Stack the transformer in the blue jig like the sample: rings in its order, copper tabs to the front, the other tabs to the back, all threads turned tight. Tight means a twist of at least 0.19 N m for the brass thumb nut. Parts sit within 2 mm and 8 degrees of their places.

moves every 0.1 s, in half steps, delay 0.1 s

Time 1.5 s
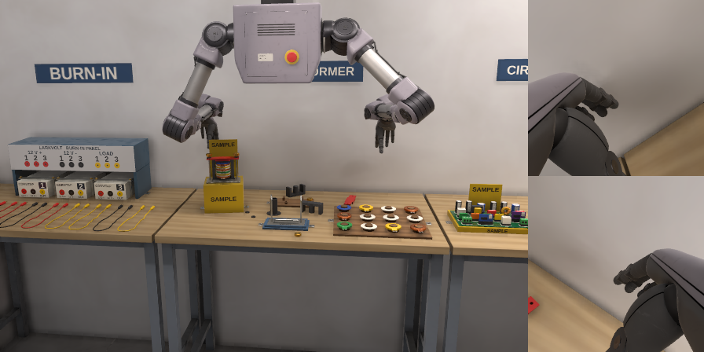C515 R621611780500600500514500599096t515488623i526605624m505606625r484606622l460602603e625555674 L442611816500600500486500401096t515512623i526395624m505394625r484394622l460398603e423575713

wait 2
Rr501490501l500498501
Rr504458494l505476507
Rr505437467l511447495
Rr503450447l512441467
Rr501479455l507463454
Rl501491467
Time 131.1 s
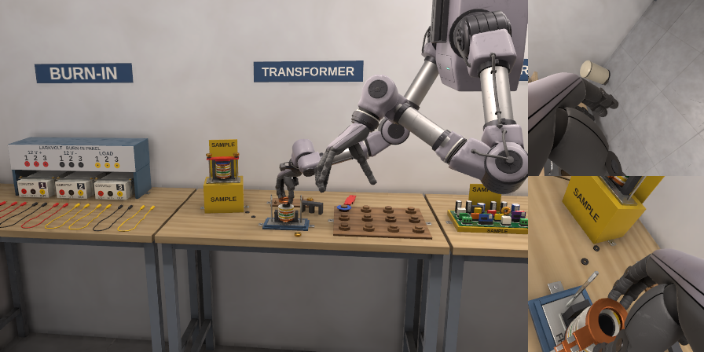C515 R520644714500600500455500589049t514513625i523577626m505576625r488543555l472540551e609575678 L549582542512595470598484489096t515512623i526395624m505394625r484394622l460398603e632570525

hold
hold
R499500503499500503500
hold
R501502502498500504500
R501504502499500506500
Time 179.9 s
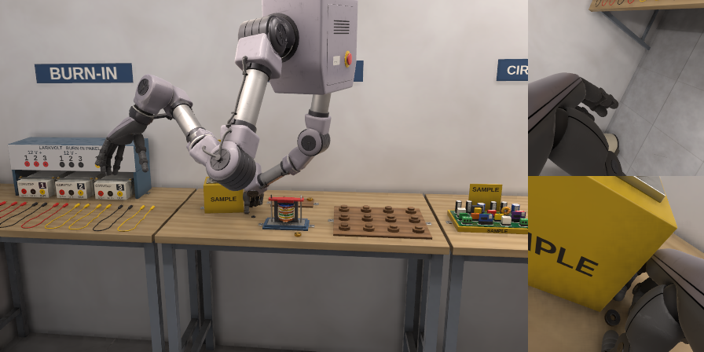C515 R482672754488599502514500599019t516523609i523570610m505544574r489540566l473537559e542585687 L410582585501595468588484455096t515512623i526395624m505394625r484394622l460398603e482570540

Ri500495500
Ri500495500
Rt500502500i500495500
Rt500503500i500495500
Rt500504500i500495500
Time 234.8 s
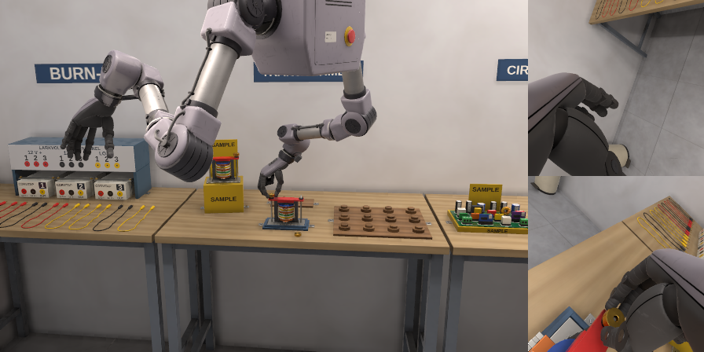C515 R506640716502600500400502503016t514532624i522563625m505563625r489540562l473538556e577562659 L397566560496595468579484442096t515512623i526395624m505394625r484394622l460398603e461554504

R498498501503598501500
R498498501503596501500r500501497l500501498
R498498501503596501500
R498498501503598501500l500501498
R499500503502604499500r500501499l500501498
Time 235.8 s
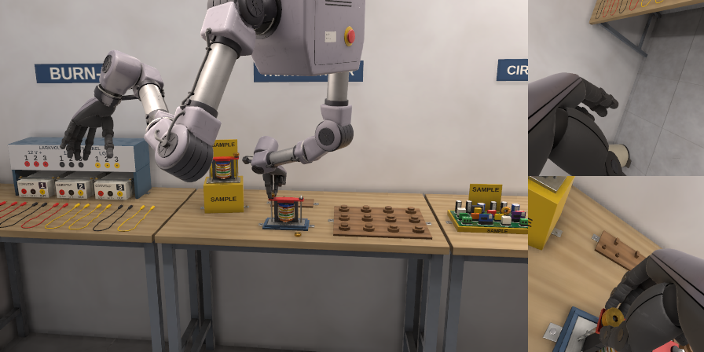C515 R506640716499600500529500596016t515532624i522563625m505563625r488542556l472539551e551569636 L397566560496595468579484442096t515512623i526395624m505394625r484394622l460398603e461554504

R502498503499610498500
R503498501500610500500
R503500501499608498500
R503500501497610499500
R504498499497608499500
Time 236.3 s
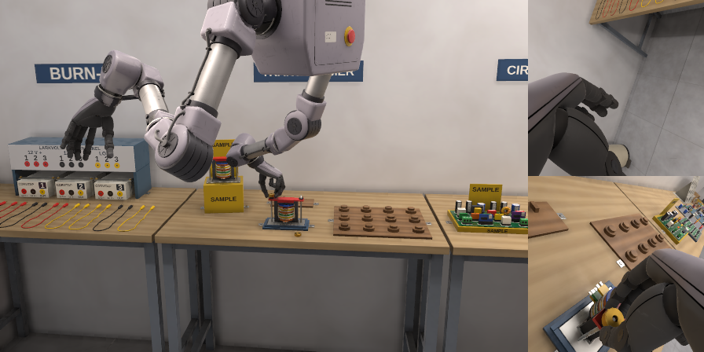C515 R506640716500600501599500512016t515531624i522563625m505563625r488542556l472540551e529563654 L397566560496595468579484442096t515512623i526395624m505394625r484394622l460398603e461554504

R504498499497586499500
R502498499499546498500
R502498499
R502498499498502501500
hold
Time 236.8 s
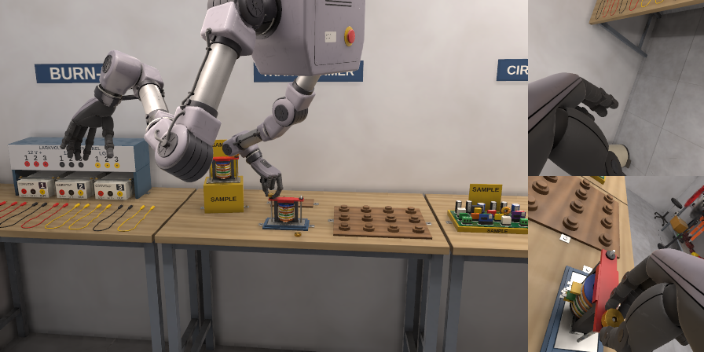C515 R506640716501600501588500453016t515531624i522562625m505562625r488542556l472540551e522555668 L397566560496595468579484442096t515512623i526395624m505394625r484394622l460398603e461554504

hold
R500500500500500500500
hold
hold
hold
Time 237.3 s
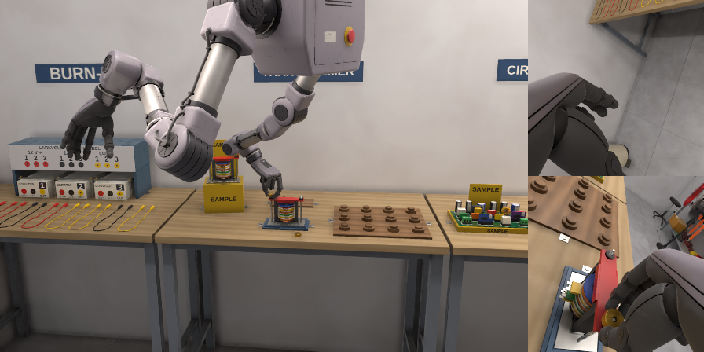C515 R506640716501600501588500453016t515531624i522562625m505562625r488542556l472540551e522555668 L397566560496595468579484442096t515512623i526395624m505394625r484394622l460398603e461554504

R500500500500500500500
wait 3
R502500499500498500500t501513496i500494498m500494497
R502498499498494501500t500504499i500498499m500498499
R502498499498478501500t500499500i500501500m500501500
R502496499500466500500
R500478500500474500500i500501500m500501500
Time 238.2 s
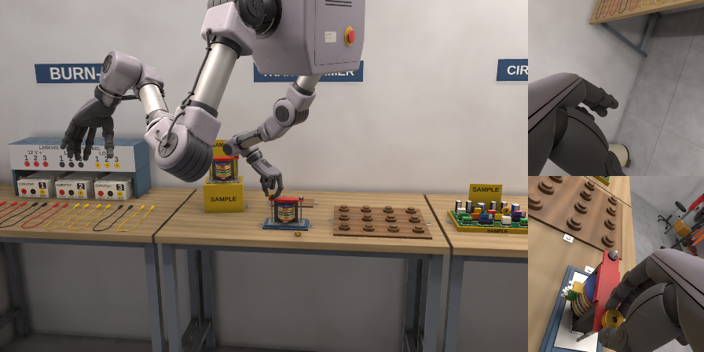C515 R506640716500600500592500460019t515529624i522563625m505563625r488542556l472540551e523556666 L397566560496595468579484442096t515512623i526395624m505394625r484394622l460398603e461554504

R502462499500488500500t500500499i500502500m500501500
R504464495500490500500t500498500i500503500m500503500
R508478487500482500500t500494500i501507500m500507500r500498504l500498504
R518492476500458500500t500491500i501509500m500510500r500497506l500499504
R528498462500434500500t500491500i501509500m500509500r500498508l500499504
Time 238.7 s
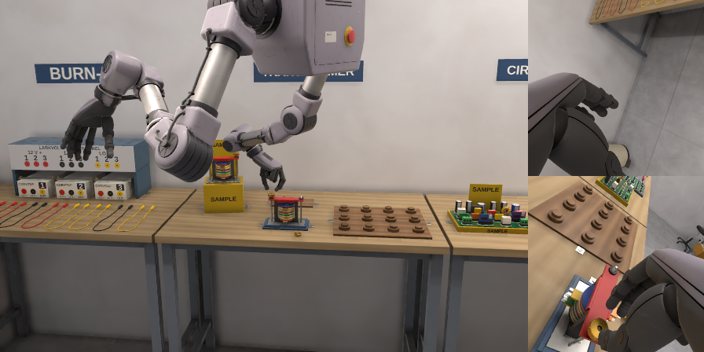C515 R507633715500600500597500477026t515526624i522567625m505567625r488542557l472540552e529562659 L397566560496595468579484442096t515512623i526395624m505394625r484394622l460398603e461554504

R535502448500412500500l500499505
R542504444502398499500r500500504
R548518438502390499500l500499503
R546534439501390502500
R544562440501390502500l500500501
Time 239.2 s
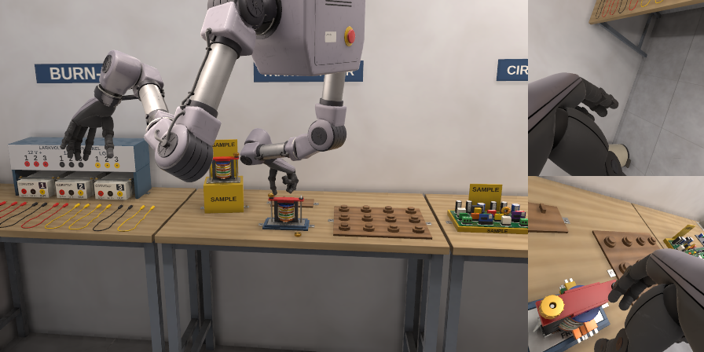C515 R516633704500600500588500548043t515518624i523576625m505576625r489540565l473538558e551569629 L397566560496595468579484442096t515512623i526395624m505394625r484394622l460398603e461554504

R544586443503396501500
R536598450501410502500
R529598457499426503500
R517576472499452503500
R512556482499474503500
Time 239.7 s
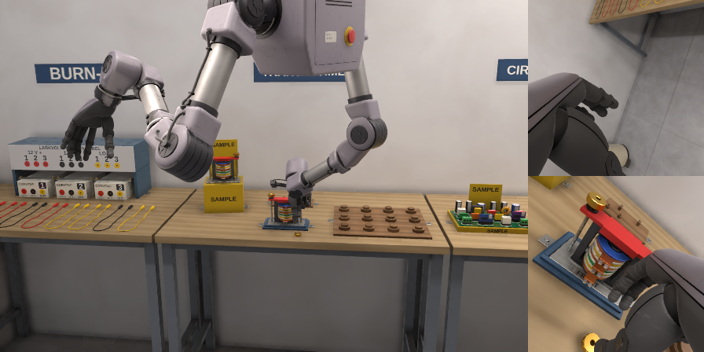C515 R528656688501600500508500600043t515517624i523576625m505576625r489540566l473538560e575565615 L397566560496595468579484442096t515512623i526395624m505394625r484394622l460398603e461554504

R504530495
hold
hold
hold
hold
hold
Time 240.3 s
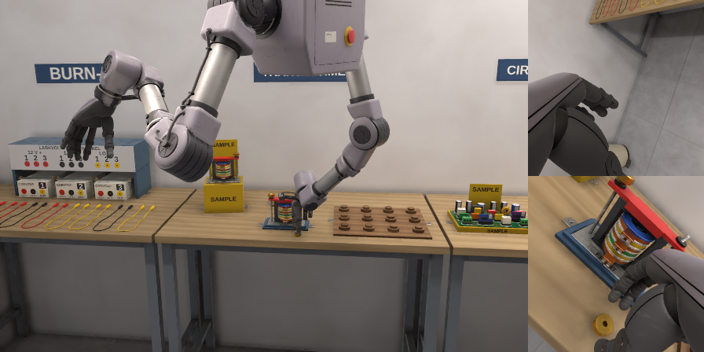C515 R529663686500600500496500600043t515517624i523576625m505576625r489540566l473538560e576565617 L397566560496595468579484442096t515512623i526395624m505394625r484394622l460398603e461554504

R500516500t500504500i500497500m500497500
R500528500t500505500i500496500m500496500
R498522501t500505500i500496500m500496500
R498512501t500504500i500496500m500496500
Rt500504500i500496500m500496500
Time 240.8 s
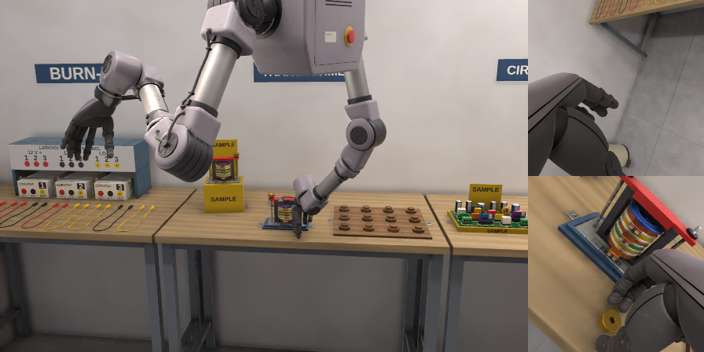C515 R529668686500600500496500600035t515522624i523572625m505572625r489540566l473538560e574566619 L397566560496595468579484442096t515512623i526395624m505394625r484394622l460398603e461554504

Rt500504500i500496500m500496500
Rt500504500i500496500m500496500
Rt500505500i500496500m500496500
Rt500505500i500496500m500496500
Rt500505500i500496500m500496500
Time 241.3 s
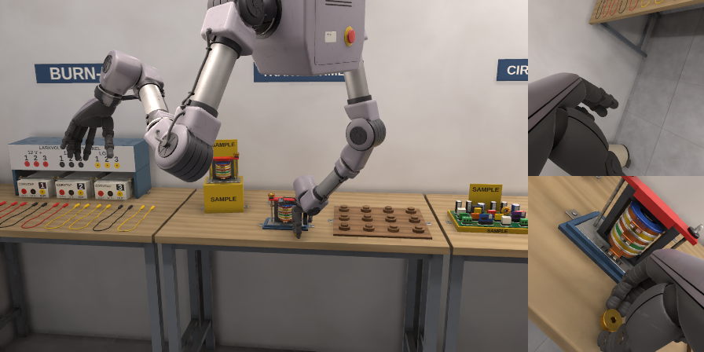C515 R529668686500600500496500600024t515527625i522565625m505565625r489540566l473538560e574566620 L397566560496595468579484442096t515512623i526395624m505394625r484394622l460398603e461554504

Rt500506499i500496500m500496500
Rt500501499i500498500m500496500
Rt500503499i500500499m500500499
R500498500t501507498i500498499m500499499l500500499
R500478500t501512498i500496499m500497499r500500498l500500497
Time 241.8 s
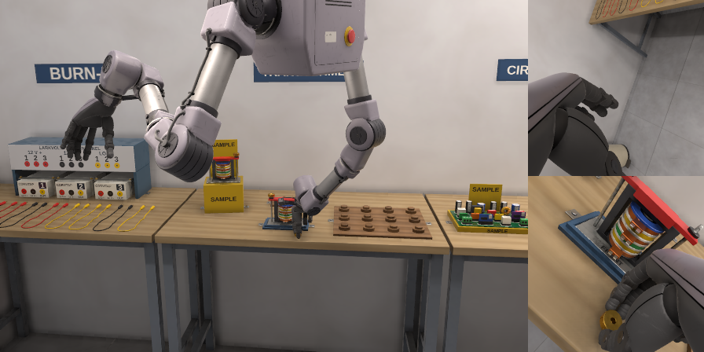C515 R529668686500600500496500600019t515528624i522563625m505562625r489540566l473538560e574566620 L397566560496595468579484442096t515512623i526395624m505394625r484394622l460398603e461554504

R503452501500496500500t501513497i500494499m500495498r500500497
R512424504500482500500m500494498r500500497l500500498
R523402509501464497500t501510497i499493498r500500497l500500498
R536392515501438497500r500500497l500500498
R541396519500418500500r500500497l500500498
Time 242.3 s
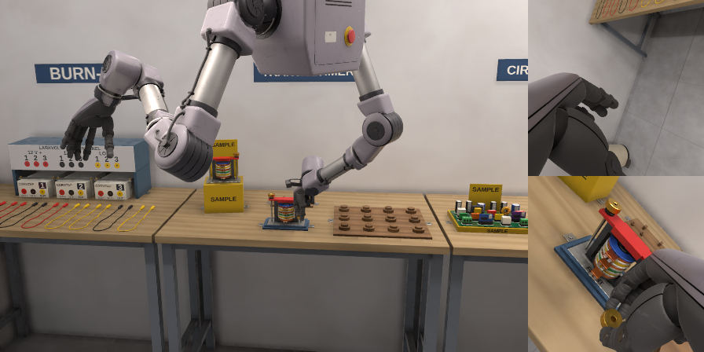C515 R533649687501600500476501597017t515531624i522564625m505562625r489540562l473538556e585562613 L397566560496595468579484442096t515512623i526395624m505394625r484394622l460398603e461554504

R539414522501408502500
R531436522501406502500r500501497l500501498
R526466521500412500500
R521490522500414500500
R515500523500418500500r500501499l500501498
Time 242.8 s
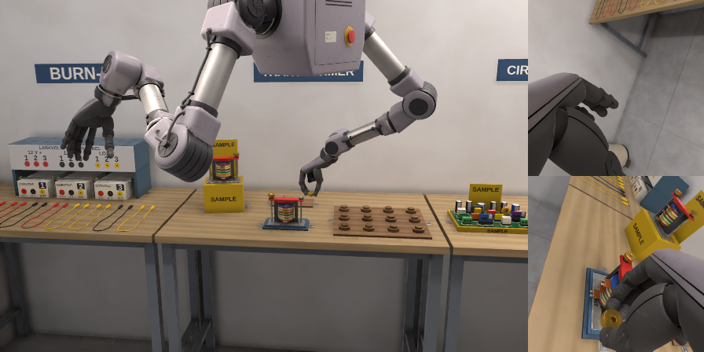C515 R542632692500600500412500547017t515531624i522563625m505562625r488541557l473539553e615545633 L397566560496595468579484442096t515512623i526395624m505394625r484394622l460398603e461554504

R512502526499420498500
R509502528499418498500
R504500531497412499500r500501499l500501499
R498498533497406499500
R490498535497404499500
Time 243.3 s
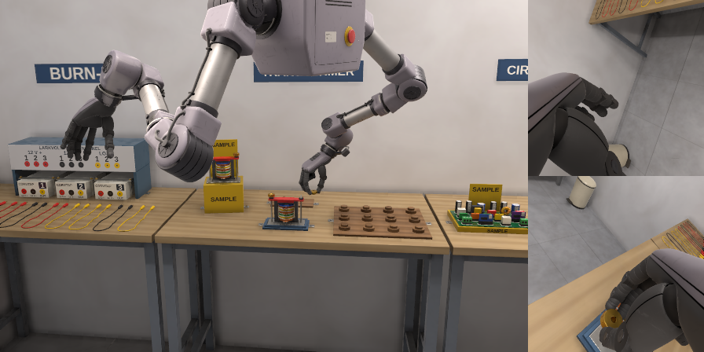C515 R544632699500600501405501469017t515531624i522563625m505562625r488542556l472540551e617535665 L397566560496595468579484442096t515512623i526395624m505394625r484394622l460398603e461554504

R484500534497402499500
R478502536499404498500
R474502536499404498500
R468500535499410498500
R469500530499424496500
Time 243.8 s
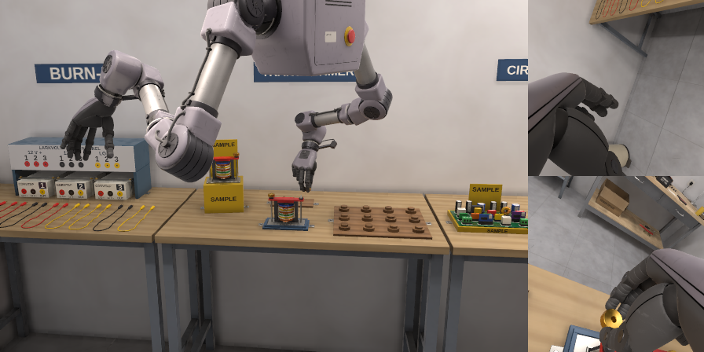C515 R540632707499600500459500409017t515531624i522563625m505562625r488542556l472540551e591551673 L397566560496595468579484442096t515512623i526395624m505394625r484394622l460398603e461554504

R474502522499444496500
R484510513501468497500
R494522506501486497500
R498528501
hold
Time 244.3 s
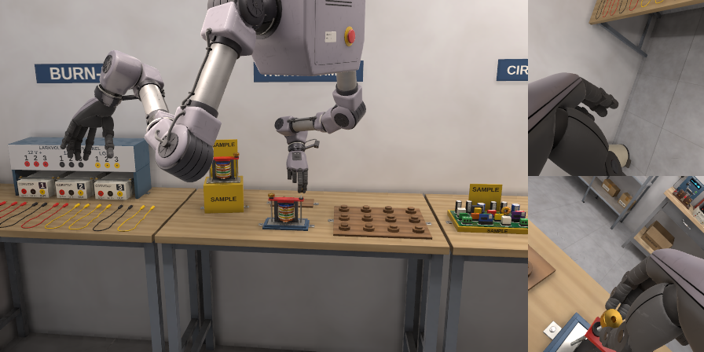C515 R534634712499600500502500400017t515531624i522563625m505562625r488542556l472540551e570558674 L397566560496595468579484442096t515512623i526395624m505394625r484394622l460398603e461554504

R500504500
hold
hold
hold
R498502501
R498504501502502499500
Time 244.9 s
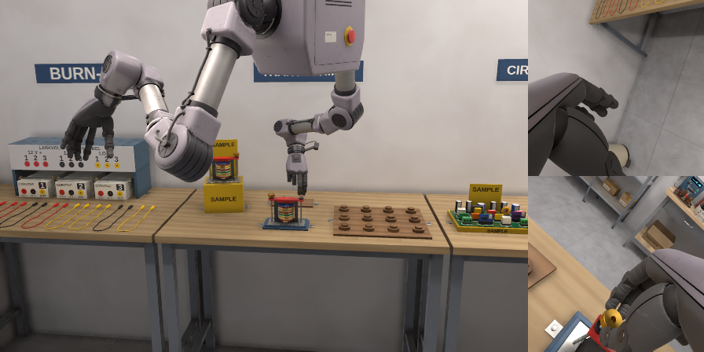C515 R534636712500600500502500400017t515531624i522563625m505562625r488542556l472540551e568559673 L397566560496595468579484442096t515512623i526395624m505394625r484394622l460398603e461554504

R498506501
R500506500500500500500
R498506501
R500508500
R500508500
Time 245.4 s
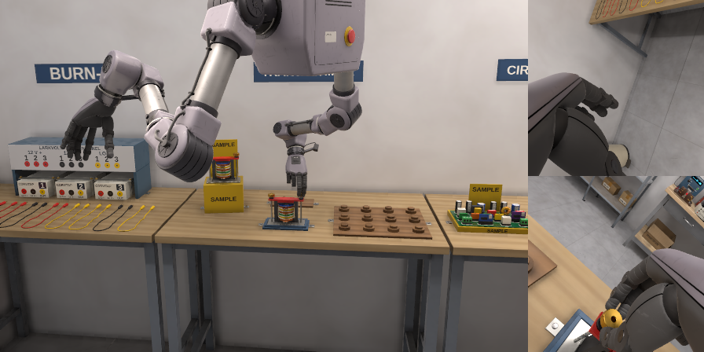C515 R534638712500600500502500400017t515531624i522563625m505562625r488542556l472540551e566559673 L397566560496595468579484442096t515512623i526395624m505394625r484394622l460398603e461554504

R500506500
hold
hold
R502502499500506500500t502513497i499493498m500494497r500501500
R502502499500516500500t502516496i499491498m500493497
R501502497500534500500t502516495i499491497
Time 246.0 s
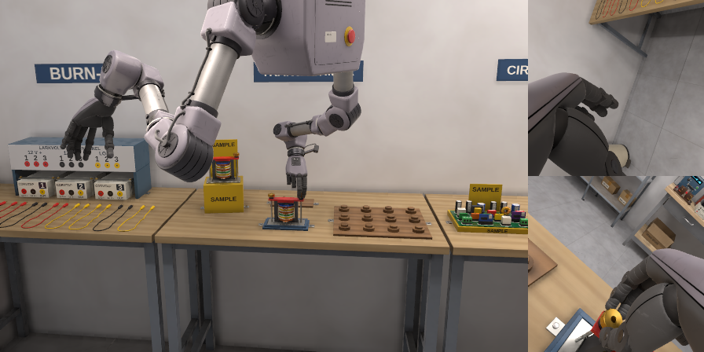C515 R534639712500600500500500400017t515530624i522563625m505561625r488543556l472540551e566559673 L397566560496595468579484442096t515512623i526395624m505394625r484394622l460398603e461554504

R501502497500556500500m500493497
R501502497500582500500
R501502497501602502500
R501502497499610503500
R501502497499610503500
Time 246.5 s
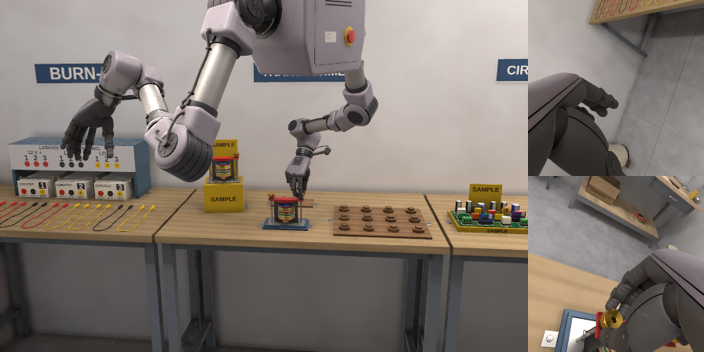C515 R534639712501600501442501418016t514530624i522562625m505561624r488543556l472540551e583555673 L397566560496595468579484442096t515512623i526395624m505394625r484394622l460398603e461554504

R501502497501610502500
R501502497501608502500
R501502497501600502500
R501502497501592502500
R499502498501588502500
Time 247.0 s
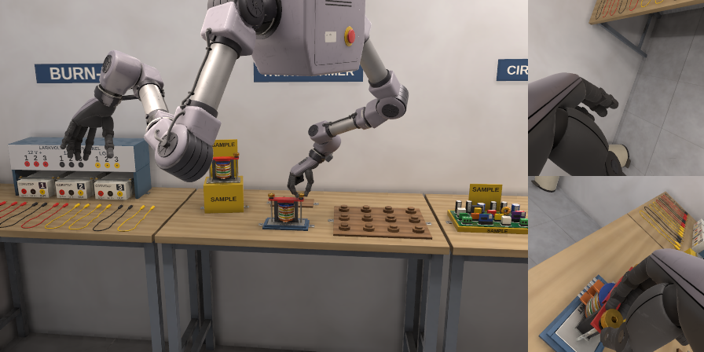C515 R534639712501600500400501505016t514531624i522562625m505561624r488543556l472540551e604549661 L397566560496595468579484442096t515512623i526395624m505394625r484394622l460398603e461554504

R499502498501586502500
R499502498503584501500t504516495
R499502498502584499500
R499502498502586499500
R499502498502590499500
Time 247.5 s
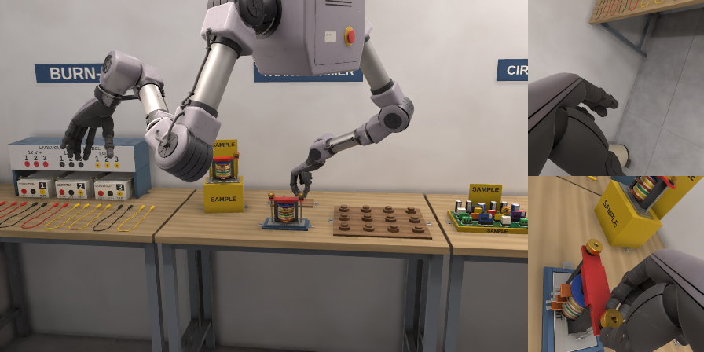C515 R534639712500600499429501570016t514531624i522563625m505561624r488543556l472540551e600557641 L397566560496595468579484442096t515512623i526395624m505394625r484394622l460398603e461554504

R497502499502602499500
R498502501502606499500
R498502501502612499500
R498502501502610499500
R498502501501608497500
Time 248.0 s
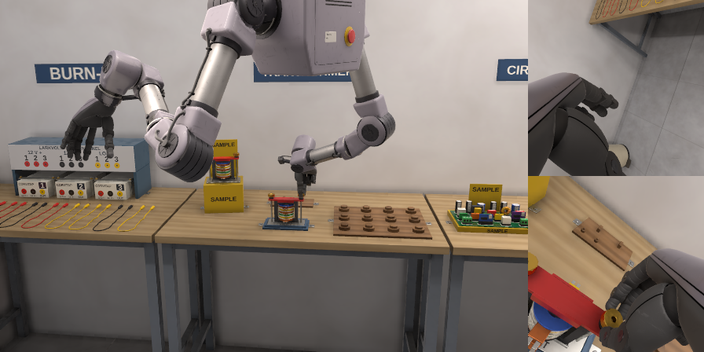C515 R534639712499600499513501599016t515531624i522563625m505561624r488543556l472540551e581565631 L397566560496595468579484442096t515512623i526395624m505394625r484394622l460398603e461554504

R498500501501608497500
R498500501501610497500
R500502500499610498500
R500502500499610498500
R500500500499610498500
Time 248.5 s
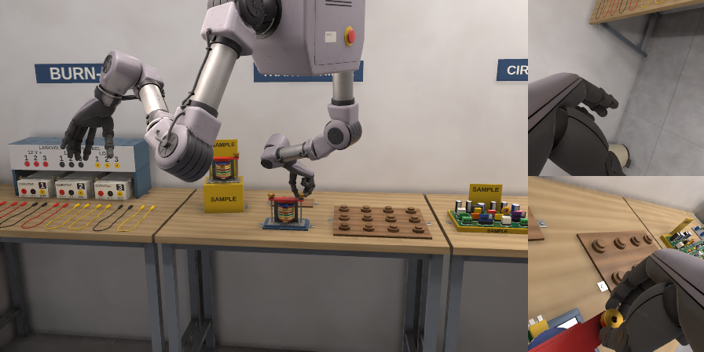C515 R534639712499600501591500541016t515531624i522563625m505561624r488543556l472540551e559569643 L397566560496595468579484442096t515512623i526395624m505394625r484394622l460398603e461554504

R500500500497608499500
R501500502497588499500
R500500500497546499500
R500500500499514498500
hold
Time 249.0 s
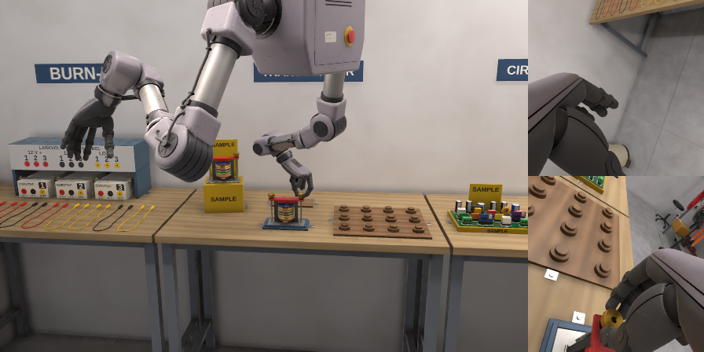C515 R534639712500600500588500452016t515531624i522563625m505561624r488543556l472540551e552566659 L397566560496595468579484442096t515512623i526395624m505394625r484394622l460398603e461554504

hold
R500502500498494501500t501509498i500495499m500496499
R500502500498484501500t500501500i500499500m500499500
R500500500500466500500t500499500i500501500m500501500
R500502500500442500500
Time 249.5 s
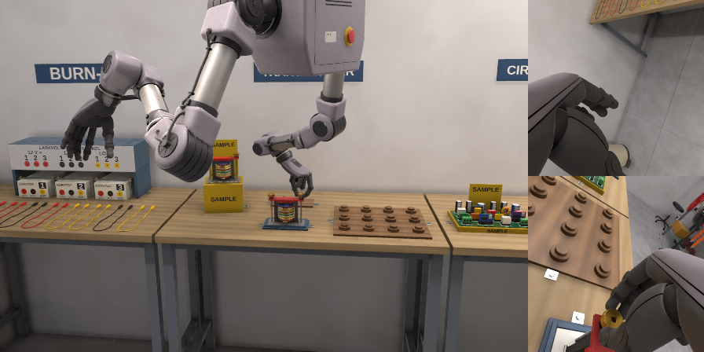C515 R534639712500600500590500456018t515530624i522563625m505561625r488543556l472540551e551566659 L397566560496595468579484442096t515512623i526395624m505394625r484394622l460398603e461554504

R498502501500416500500t500499500i500501500m500501500
R498502501501396502500i500501500m500501500
R500500500503388501500t500497500i500503500m500503500
R500500500503384501500i500502500
R499500498500386500500i500501500
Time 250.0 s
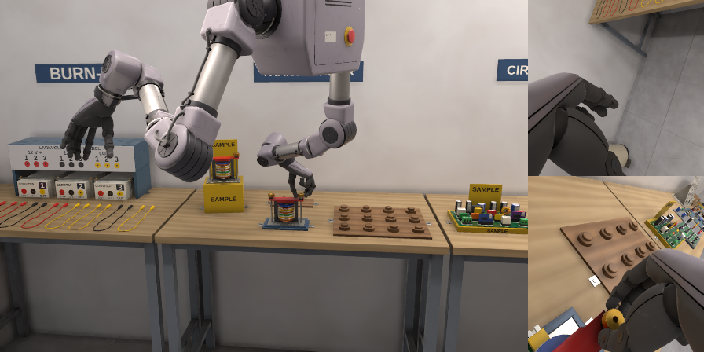C515 R534640713500600499594500535022t515527624i522566625m505564625r488543556l472540551e559569643 L397566560496595468579484442096t515512623i526395624m505394625r484394622l460398603e461554504

R499500498500386500500i500501500m500502500r500498504l500499504
R499500498501384502500r500499505
R500498500502386503500i500501500r500499505l500499504
R500498500502384503500m500501500r500499505l500499504
R501498497499388503500i500501500r500499505l500499504
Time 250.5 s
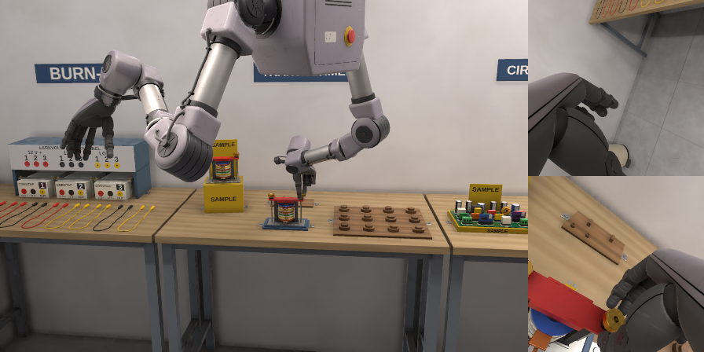C515 R533640712501600499513501599027t515526624i522567625m505567625r488542561l473539555e583565631 L397566560496595468579484442096t515512623i526395624m505394625r484394622l460398603e461554504

R502498499499398503500r500499504l500499504
R500498500499408503500
R500498500499412503500
R500498500499412503500
R501500502498414501500
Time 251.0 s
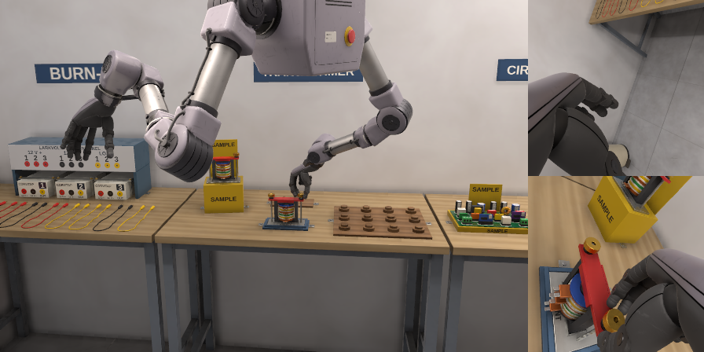C515 R533640712501600500427501569028t515526624i522568625m505568625r489540566l473538560e600556642 L397566560496595468579484442096t515512623i526395624m505394625r484394622l460398603e461554504

R501500502497416499500
R500498500497412502500
R500496500497410502500
R498496501497400499500
R498496501497390499500
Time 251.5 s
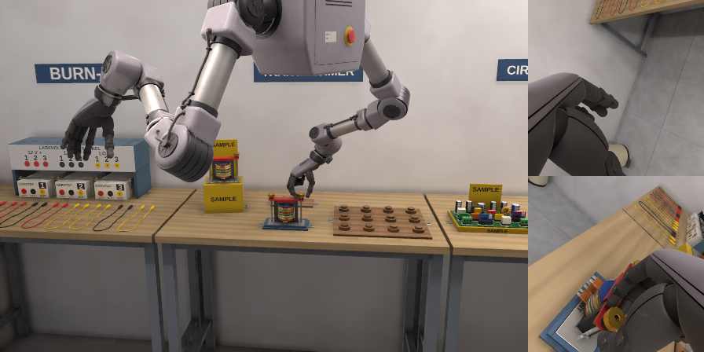C515 R534640712501600501400501492028t515526624i522568625m505568625r489540566l473538560e602549663 L397566560496595468579484442096t515512623i526395624m505394625r484394622l460398603e461554504

R497496499496386501500
R497498499496384501500
R498498501497388499500
R500498500496396498500
R497496499496436498500
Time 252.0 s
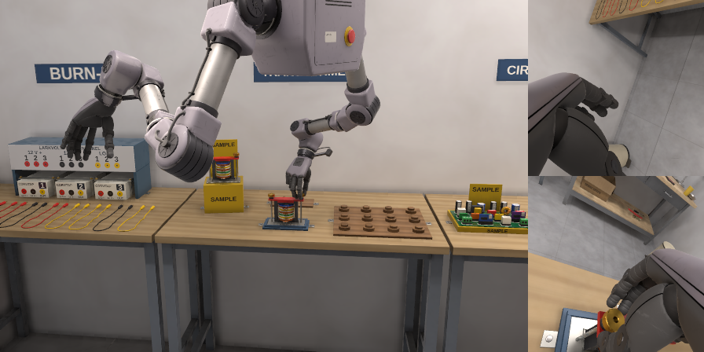C515 R534640712499600502448501415028t515526624i522568625m505568625r489540566l473538560e578556674 L397566560496595468579484442096t515512623i526395624m505394625r484394622l460398603e461554504

hold
hold
hold
R500500500499506498500t500502500i500499500m500499500
R503500501502516499500t500505500i500496500m500495500
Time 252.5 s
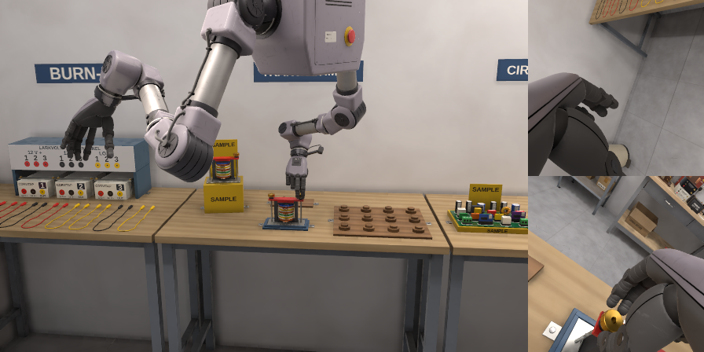C515 R534639712500600500484500401028t515526624i522568625m505568625r489540566l473538560e570558674 L397566560496595468579484442096t515512623i526395624m505394625r484394622l460398603e461554504

R503500501502534499500i499492500
R501500497500556500500t500504500i500496500m500496500
R500500500500584500500t500499500i500496500m500496500
R500500500501606502500i500501500m500496500
R501500497501614502500t501505499i500498500m500499500
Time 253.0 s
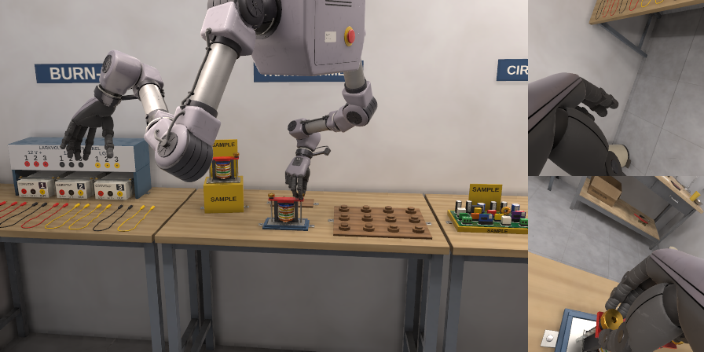C515 R534640712501600500444501417020t514528625i522563625m505563625r489540566l473538560e582555673 L397566560496595468579484442096t515512623i526395624m505394625r484394622l460398603e461554504

R500500500501612502500t501512497i500495499m500496498r500500498l500500498
R500500500501606502500t502518495i499492497m500493496r500500497
R500500500502600503500t502517495i499492497m500491496r500500497l500500497
R498500501502594503500i499492497r500500497
R498498501501590502500r500500497l500500498
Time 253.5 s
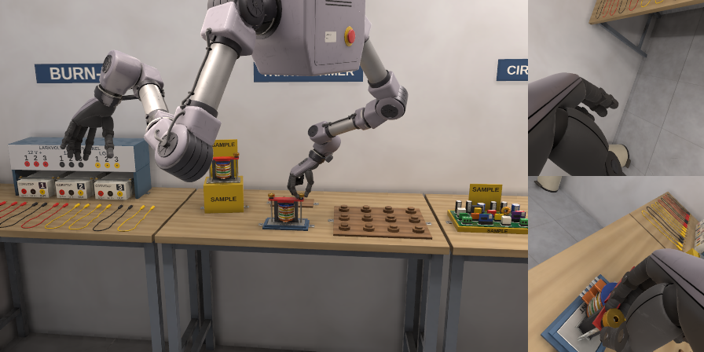C515 R534640712502600499400502504017t514531624i522562625m505563625r489540563l473538557e603549661 L397566560496595468579484442096t515512623i526395624m505394625r484394622l460398603e461554504

R498498501503586501500t502515495r500500497l500500498
R498498501503586501500r500500497l500500498
R498498501503584501500
R498498501504588499500i499491497r500501497l500501498
R498498501503596498500
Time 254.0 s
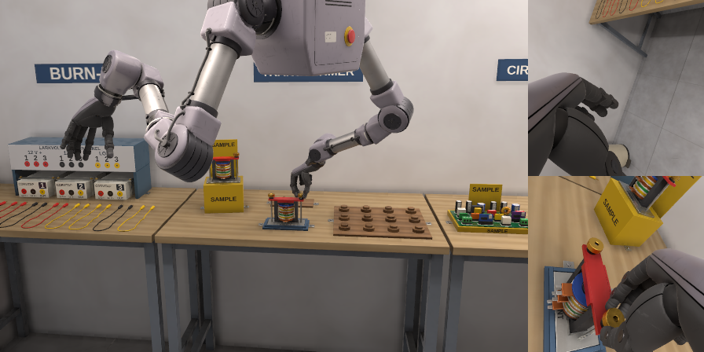C515 R534640712500600498429501571016t515532624i522563625m505563625r489540559l473538554e600557640 L397566560496595468579484442096t515512623i526395624m505394625r484394622l460398603e461554504

R499498503502606499500
R499500503502612499500r500501499l500501498
R499498503502614499500
R501498502501614497500
R501498502501614497500
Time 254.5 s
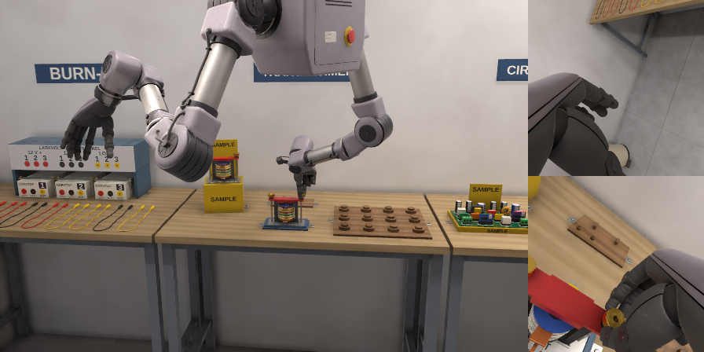C515 R533640712499600499529501596016t515531624i522562625m505563625r488542556l472539551e580566631 L397566560496595468579484442096t515512623i526395624m505394625r484394622l460398603e461554504

R501498502501616497500
R501498502501616497500
R503498501499614498500
R503498501497614499500
R502498499496616498500
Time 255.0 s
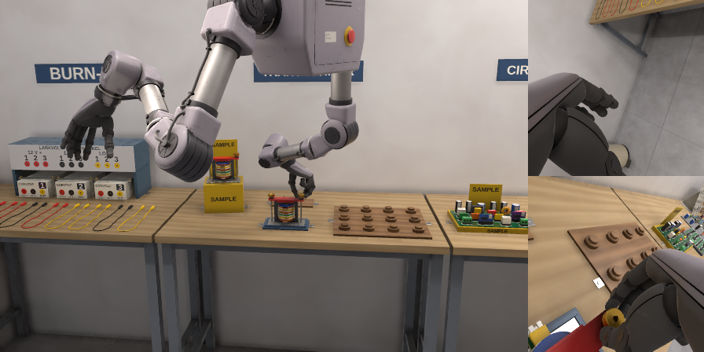C515 R534640713499600501598501520016t515531624i522562625m505563625r488542556l472540551e557569645 L397566560496595468579484442096t515512623i526395624m505394625r484394622l460398603e461554504

R502498499498604497500
R502498499499560498500
R501498497497520499500
hold
R500498500
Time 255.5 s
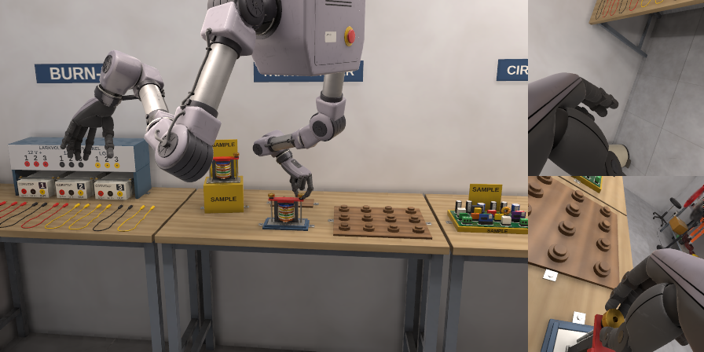C515 R534640713501600500587500451016t515531624i522562625m505562625r488542556l472540551e551565660 L397566560496595468579484442096t515512623i526395624m505394625r484394622l460398603e461554504

R500498500500498500500t501511497i500494499m500495498
R500498500500492500500t500503499i500498499m500498499
R500498500500482500500t500499500i500501500m500501500
R500498500500464500500
R499500498501440502500i500501500m500501500
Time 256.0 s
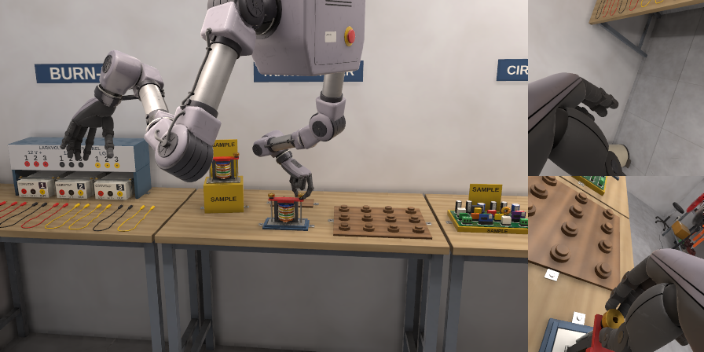C515 R534640713501600500589499455018t515530624i522562625m505563625r488542556l472540551e551566659 L397566560496595468579484442096t515512623i526395624m505394625r484394622l460398603e461554504

R499500498501414502500t500499500i500501500
R499502498500394500500t500497500i500503500m500503500
R499502498500384500500t500497500
R499500498502386499500i500502500
R500498500503386501500i500502500m500502500r500499505l500499504
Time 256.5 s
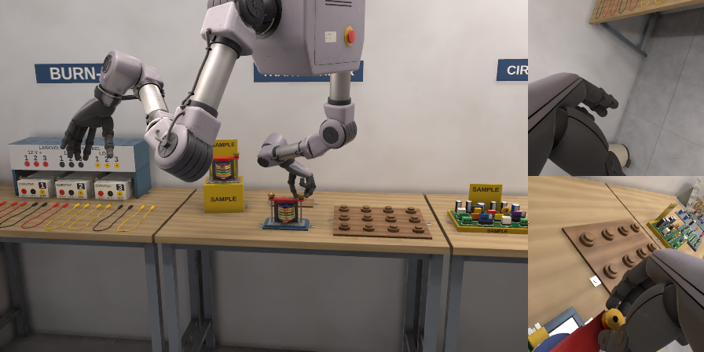C515 R534640712500600499593500537025t515526624i522566625m505567625r488542556l472540551e559569642 L397566560496595468579484442096t515512623i526395624m505394625r484394622l460398603e461554504

R500500500501386502500r500498506
R500500500501384502500r500498507l500499505
R499500498501382502500i500501500r500499505l500499504
R499500498501386502500r500500504l500499504
R502498499499390503500
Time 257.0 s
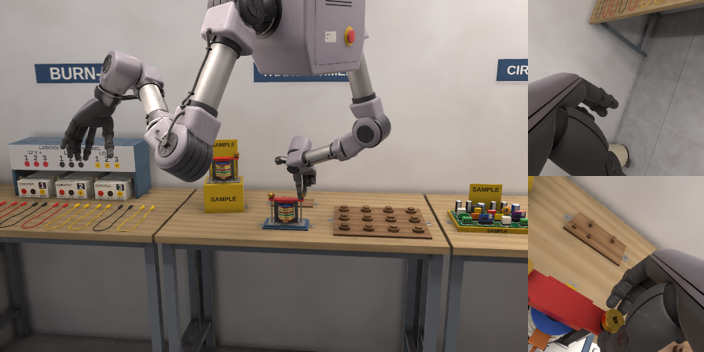C515 R533640712501600499510500599028t515525624i522568625m505568626r489540564l473538557e583565631 L397566560496595468579484442096t515512623i526395624m505394625r484394622l460398603e461554504

R502498499499396503500
R500498500499406503500
R500498500499412503500
R501496502499414503500
R501498502498416501500
